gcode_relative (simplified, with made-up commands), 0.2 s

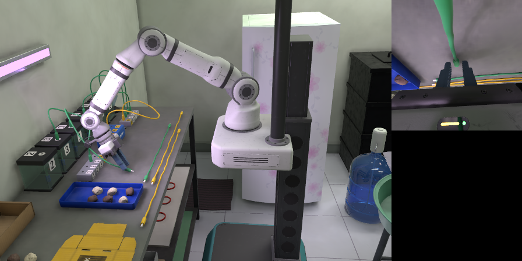R 516 203 832, -46 -1 -89, 3 -100 -1, 21. Base. Camera 7 1367 1518, 17 -90 -41, -99 -16 -5

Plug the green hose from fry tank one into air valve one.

G91 G1 X-3.4 Y-0.3 Z-7.1
